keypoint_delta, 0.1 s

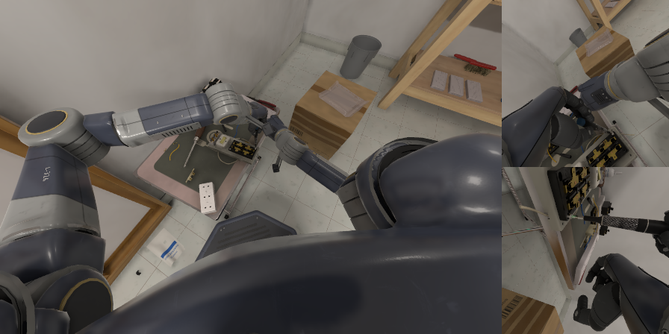R 114 561 456, 43 59 69, -85 0 53, 13, tips 18 27 106, 18 67 108, 7 44 74, -10 40 66, -21 39 59. L 19 471 371, 0 100 4, -58 3 -81, 5, tips 13 -36 124, 24 -54 125, 7 -59 125, -10 -43 56, -22 -42 51. Camera 1083, 0 90 44, 100 0 0

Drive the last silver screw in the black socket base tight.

R500500500504500498496500502t500500500m500500500r500500500l500500500 L501500502508499499488499498t501486495i499504498m500510495r500501500l501501501
